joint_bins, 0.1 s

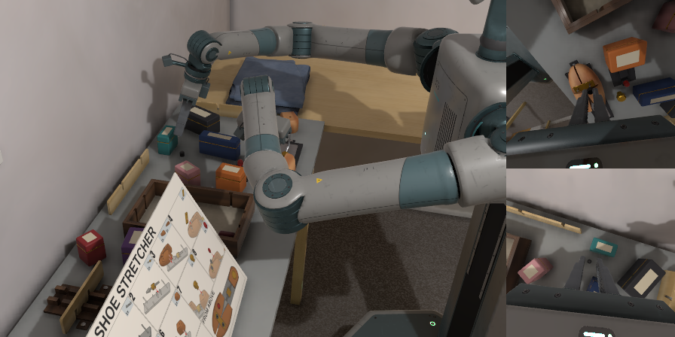R joints 73 48 -68 90 -114 87 44, 729 -364 94, 29 -3 -96, -11 -99 0, 28. L joints 72 -2 -76 91 82 -87 149, 478 -216 76, -17 -30 -94, 86 -50 0, 12. Torso joints 677. Base. Camera 587 1065 905, -4 -83 -55, -100 4 2

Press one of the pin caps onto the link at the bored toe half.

128 128 128 128 128 128 128 56 128 128 128 128 128 128 128 0 128 128 128 128
